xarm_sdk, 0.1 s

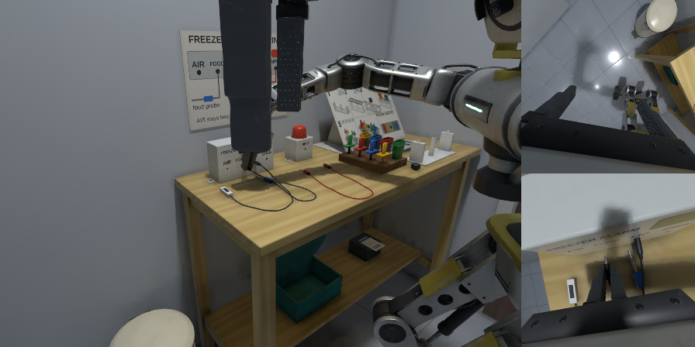R 609 -221 62, 28 -23 -93, -63 -77 0, 10. L 386 410 345, 0 0 -100, 0 -100 0, 110. Base. Camera 341 621 382, 24 -90 -37, -97 -25 -2
right.set_servo_cartesian([608.8, -221.0, 61.5, 179.9, -21.6, -39.2])
right.set_gripper_position(73)
left.set_servo_cartesian([386.1, 409.7, 345.4, 179.9, 0.0, 0.2])
left.set_gripper_position(850)
base.move(0.0, 0.0, 0.0)

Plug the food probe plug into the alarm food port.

right.set_servo_cartesian([614.9, -226.5, 55.5, 180.0, -21.8, -39.2])
right.set_gripper_position(4)
left.set_servo_cartesian([386.0, 409.9, 345.2, 179.9, 0.0, 0.2])
